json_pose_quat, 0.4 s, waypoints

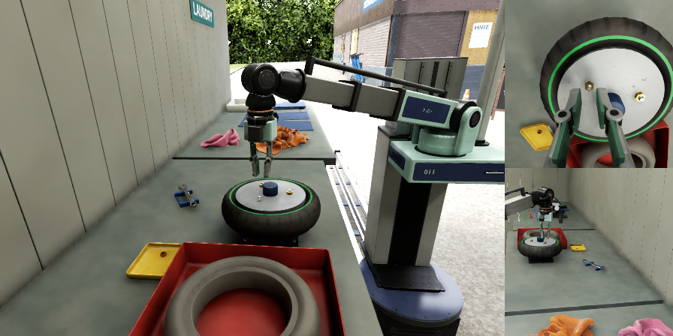R 438 -617 154, 0 0 -100, 24 97 0, 19. Base. Camera 1134 -547 429, -93 -13 -36, -12 99 -3
{"arm": {"position": [0.438, -0.617, 0.154], "rotation": [0.001, 0.123, 0.992, 0.000], "gripper": 0.019}, "base": [0.000, 0.000, 0.000]}

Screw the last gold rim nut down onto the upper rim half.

{"arm": {"position": [0.464, -0.648, 0.190], "rotation": [0.001, -0.287, 0.958, 0.000]}}
